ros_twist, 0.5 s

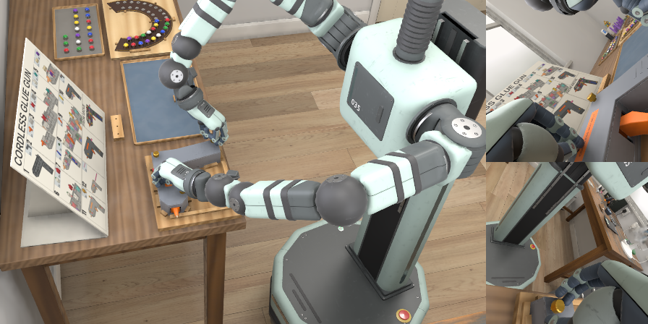R 414 -212 69, 1 0 -100, -64 77 -1, 21, tips 13 23 104, 20 56 105, 6 56 105, -8 34 56. L 569 -131 62, 25 -45 -86, -40 76 -51, 0, tips 10 -41 102, 18 -39 104, 3 -43 106, -11 -42 102. Base. Camera 834 740 1096, -32 -60 -73, -90 43 4

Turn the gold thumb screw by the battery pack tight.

right_twist: {linear: {x: 0.001, y: 0.001, z: 0.001}, angular: {x: 0.00, y: 0.00, z: 0.39}}
right_gripper: {position: 0.005}
right_thumb: {thumb_x: 0.000, thumb_y: 0.013, thumb_z: 0.000}
right_index: {index_x: 0.000, index_y: -0.017, index_z: 0.000}
right_middle: {middle_x: 0.000, middle_y: -0.020, middle_z: 0.000}
right_ring: {ring_x: 0.000, ring_y: 0.000, ring_z: 0.000}
left_twist: {linear: {x: 0.000, y: 0.002, z: 0.000}, angular: {x: 0.00, y: 0.00, z: 0.00}}
left_gripper: {position: 0.000}
left_thumb: {thumb_x: 0.000, thumb_y: 0.000, thumb_z: 0.000}
left_index: {index_x: 0.000, index_y: 0.000, index_z: 0.000}
left_middle: {middle_x: 0.000, middle_y: 0.000, middle_z: 0.000}
left_ring: {ring_x: 0.000, ring_y: 0.000, ring_z: 0.000}
cmd_vel: {linear: {x: 0.000, y: 0.000}, angular: {z: 0.000}}
